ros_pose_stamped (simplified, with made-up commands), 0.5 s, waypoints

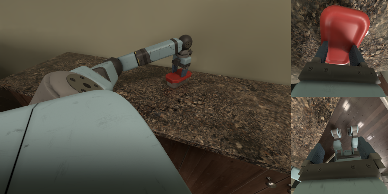R 508 29 292, 0 0 -100, 0 -100 0, 94. L 584 606 80, 1 0 -100, 22 -98 0, 60. Camera 101 74 444, 33 70 -63, 90 -43 0
right_pose: {position: {x: 0.5076, y: 0.0295, z: 0.2922}, orientation: {x: -1.000, y: 0.000, z: -0.001, w: 0.001}}
right_gripper: {position: 0.0940}
left_pose: {position: {x: 0.5836, y: 0.6056, z: 0.0796}, orientation: {x: -0.994, y: -0.109, z: -0.003, w: 0.001}}
left_gripper: {position: 0.0602}

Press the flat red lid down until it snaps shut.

right_pose: {position: {x: 0.5102, y: 0.0320, z: 0.2911}, orientation: {x: -1.000, y: 0.000, z: 0.000, w: 0.000}}
left_pose: {position: {x: 0.5846, y: 0.6052, z: 0.0927}, orientation: {x: -0.994, y: -0.109, z: 0.001, w: 0.001}}
